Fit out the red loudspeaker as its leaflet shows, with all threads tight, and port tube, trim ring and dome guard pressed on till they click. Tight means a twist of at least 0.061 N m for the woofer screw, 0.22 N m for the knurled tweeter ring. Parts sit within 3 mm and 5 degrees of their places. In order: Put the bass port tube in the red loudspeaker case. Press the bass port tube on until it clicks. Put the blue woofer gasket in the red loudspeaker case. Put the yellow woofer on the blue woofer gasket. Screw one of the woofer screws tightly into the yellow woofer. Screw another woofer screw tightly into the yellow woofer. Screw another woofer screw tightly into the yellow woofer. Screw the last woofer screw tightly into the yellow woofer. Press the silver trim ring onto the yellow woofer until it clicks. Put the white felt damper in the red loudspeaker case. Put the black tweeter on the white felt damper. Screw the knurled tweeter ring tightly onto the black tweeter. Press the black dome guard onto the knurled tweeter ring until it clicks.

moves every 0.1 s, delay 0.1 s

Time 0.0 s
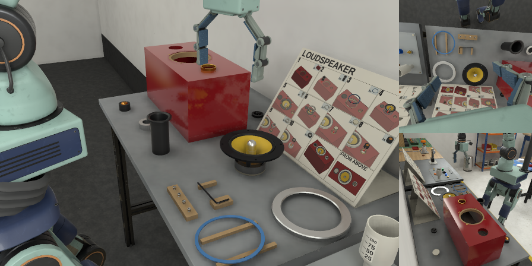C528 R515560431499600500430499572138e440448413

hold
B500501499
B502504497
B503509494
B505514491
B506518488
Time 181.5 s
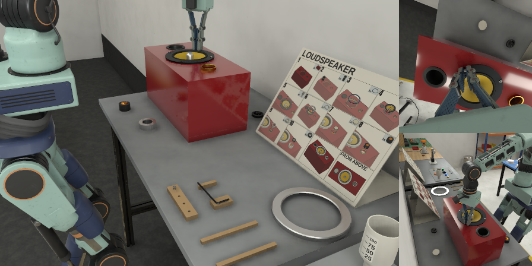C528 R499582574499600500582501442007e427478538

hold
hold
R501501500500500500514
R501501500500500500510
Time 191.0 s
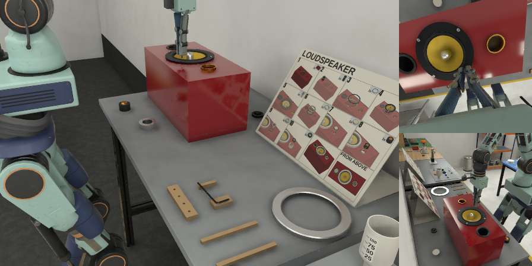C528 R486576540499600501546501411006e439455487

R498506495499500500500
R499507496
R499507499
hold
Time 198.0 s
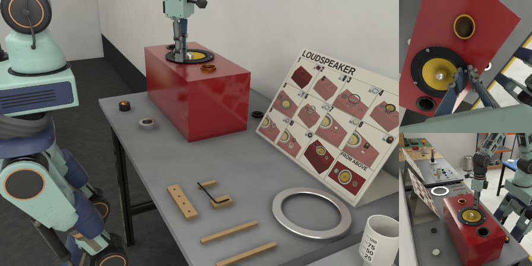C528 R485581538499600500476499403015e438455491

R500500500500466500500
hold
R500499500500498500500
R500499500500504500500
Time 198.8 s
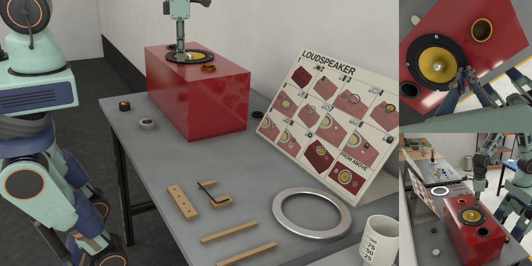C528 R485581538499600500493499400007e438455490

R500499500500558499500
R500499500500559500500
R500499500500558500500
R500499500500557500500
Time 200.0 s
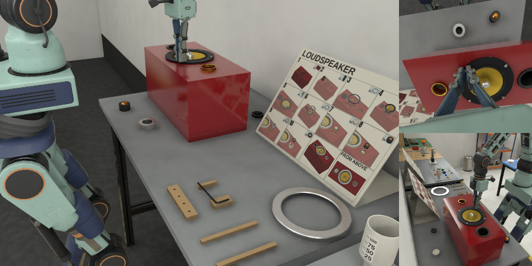C528 R485581538500600500456500590007e429454502

R500499500500558500500
R500499500500558500500
R500499500500558500500e491502512
R500499500500557499500
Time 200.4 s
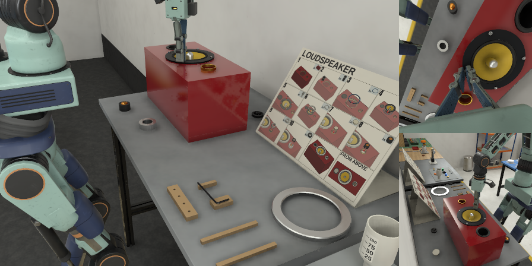C528 R485581538499600500541501591007e427455506

R500499500500558499500
R500499500500558500500
R500499500500558500500
R500499500500555500500
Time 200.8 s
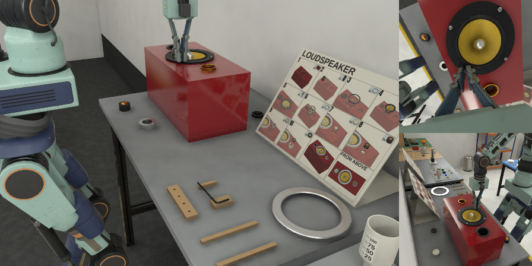C528 R485582538499600500596501528007e423456511

R500499500500533500500
R500499500499511500500
hold
R500499500500500500500
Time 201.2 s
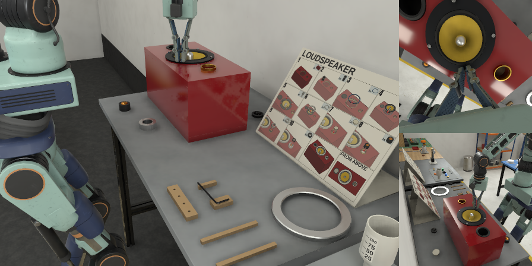C528 R485582538499600500597501476007e421457514

R500499499500500499514
R500499500500500499509
R500499500500500500500
hold
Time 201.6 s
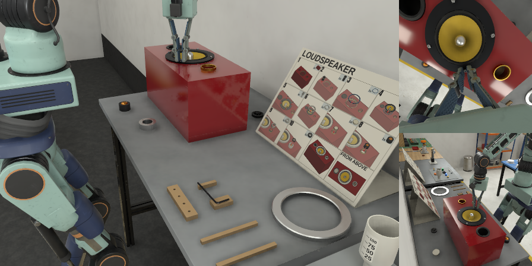C528 R485581538500600499597500476015e421457514

R500501499500496500500
R499501499500476500500
R499500500500454500500
R500500500500444501500
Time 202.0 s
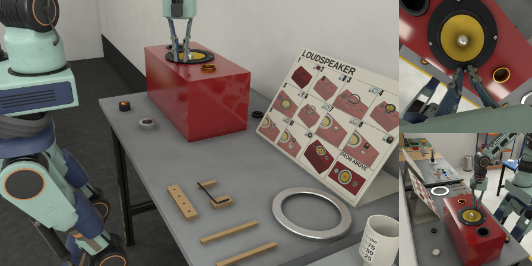C528 R485582538499600499600501491016e422457513

R501500500500441501500
R501500500500442500500
R500499500500442500500
R499499500500442500500
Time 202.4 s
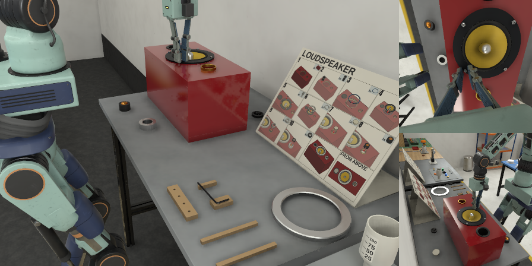C528 R485582538499600499572501569016e425455508

R500500500500442501500
R500501500500443501500
R500500500500441500500
R500500500500442500500
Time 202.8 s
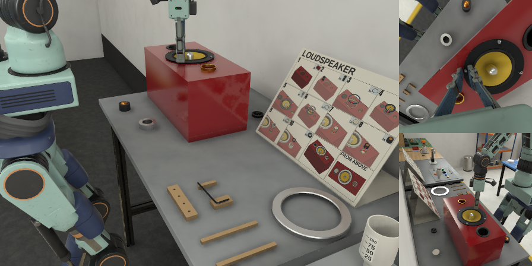C528 R485581538499600499494501600016e428455503

R500500500500442500500
R500500500500442501500
R500499500500442501500
R500500500500442500500e504500494
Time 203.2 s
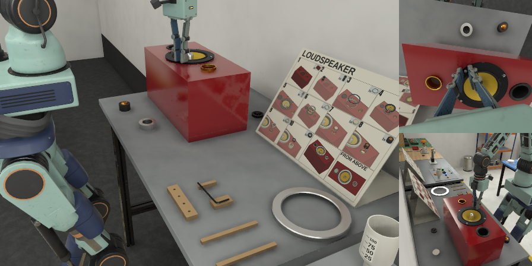C528 R485581538499600500419500559016e431454499

R500500500500442500500
R500500500500443500500
R500500500500443500500
R500500500500442500500
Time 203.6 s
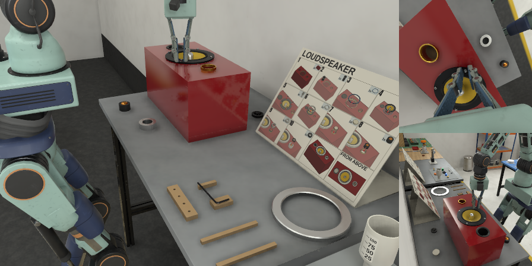C528 R485581538499600500403499477016e434454496

R500500500500441500500
R500500500500442500500
R500500500500442500500
R500500500500442500500
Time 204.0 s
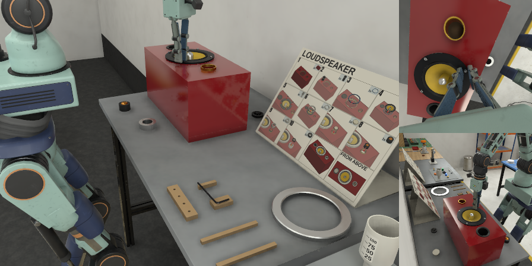C528 R485581538500600500456500410016e437455492

R500500500500446501484
R500500500500466501500
R500500500500488500500
hold
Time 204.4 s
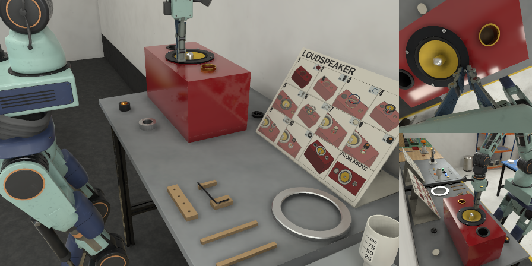C528 R485581538499600500526500404008e440456488

R500500500500504500500
R500500500500525500500
R500500500500546500500
R500500500500556500500
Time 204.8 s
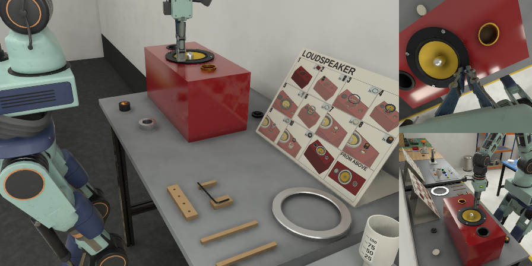C528 R485581538499600500513500401007e439455489

R500500500500559500500
R500500500499558500500
R500500500499558500500
R500500500500558499500
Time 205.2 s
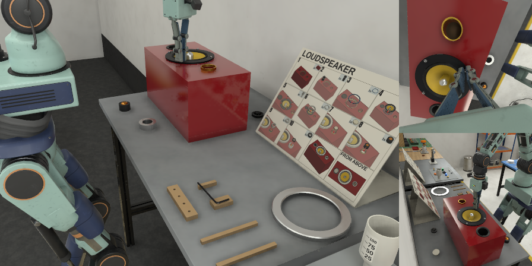C528 R485581538499600500433499425006e436455493

R500500500500558499500
R500500500500559500500
R500500500500559500500
R500500500500558500500e492500512
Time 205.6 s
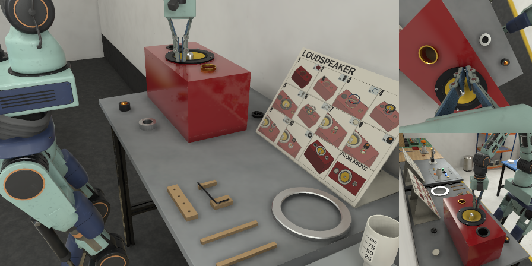C528 R485581538499600500400499503006e433454497

R500500500500557500500
R500500500500557500500
R500500500500558500500
R500500500500558500500
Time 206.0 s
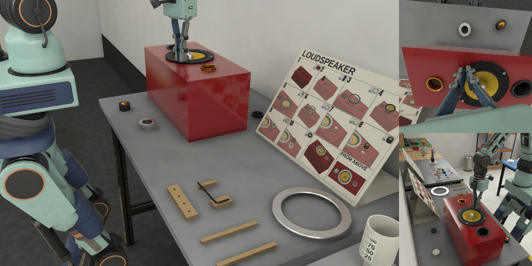C528 R485581538499600500438500578006e430454501

R500500500500559500500
R500500500500558500500
R500500500500558500500
R500500500500558500500
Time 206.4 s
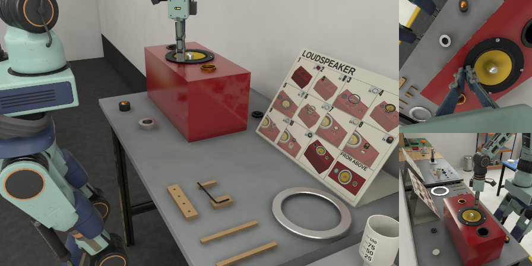C528 R485581538499600500520500598006e427455505

R500501500500559499500
R500500500500558499500
R500500500500558500500
R500500500500558500500
